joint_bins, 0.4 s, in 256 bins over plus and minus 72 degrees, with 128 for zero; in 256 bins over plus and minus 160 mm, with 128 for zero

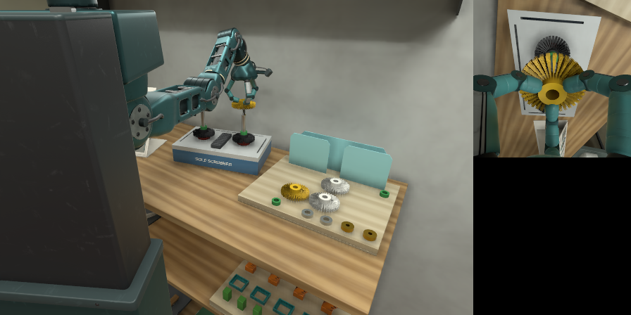R joints 15 77 48 -16 -89 -159, 690 -189 1045, 0 0 -100, -76 65 0, 30, tips 0 -23 135, 21 12 135, -21 12 135. Torso joints 557. Base. Camera -393 -259 1366, 89 8 -45, 9 -100 0

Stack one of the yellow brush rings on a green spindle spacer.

128 123 130 128 131 128 26 128 128 128 128 128 128 128 128 128 128 128 128 128
